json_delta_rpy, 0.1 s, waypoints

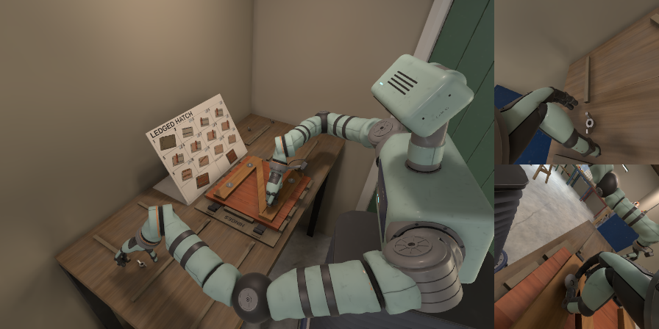R 423 -86 55, 0 -1 -100, 21 98 -1, 12, tips 15 22 91, 15 55 92, 6 38 53. L 739 242 35, 0 0 -100, -93 -37 0, 74, tips 12 4 104, 18 -82 105, 3 -83 105. Base. Camera 319 568 713, 23 -76 -60, -95 -30 1

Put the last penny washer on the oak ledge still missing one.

{"right": {"position": {"x": -2.4, "y": -0.4, "z": -0.6}, "grip": 0.00, "thumb": {"thumb_x": 0.1, "thumb_y": 4.2, "thumb_z": -1.6}, "index": {"index_x": 0.8, "index_y": -5.1, "index_z": -2.1}, "middle": {"middle_x": 0.0, "middle_y": 0.0, "middle_z": -0.1}}, "left": {"position": {"x": -0.3, "y": -0.1, "z": 0.2}, "rotation": {"roll": 0.1, "pitch": -0.4, "yaw": -0.8}, "middle": {"middle_x": 0.0, "middle_y": -0.2, "middle_z": 0.0}}, "base": {"forward": 0.1, "left": -0.2, "turn_left": 0.0}}
